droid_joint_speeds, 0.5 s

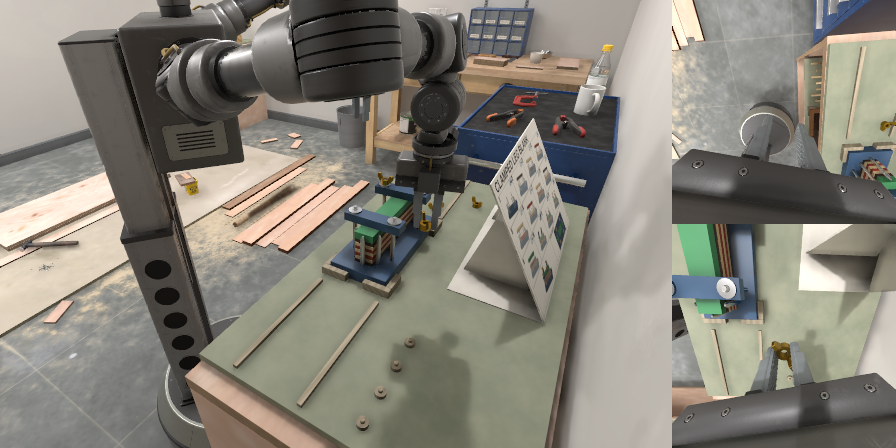R joints 129 65 -129 119 -80 11 -96, 415 -458 224, 1 -1 -100, 82 -57 1, 19. L joints 116 20 -124 102 -61 19 14, 530 178 215, 0 0 -100, 40 -92 0, 32. Torso joints 778. Base. Camera 93 -975 600, 24 81 -54, 95 -30 -2

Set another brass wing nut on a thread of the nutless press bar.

[-0.31, -0.35, 0.16, 0.33, 0.25, -0.18, 0.54, 1.00, 0.00, 0.00, 0.00, 0.01, 0.00, 0.00, 0.01, 0.71, 0.000, 0.000, 0.000, 0.000]
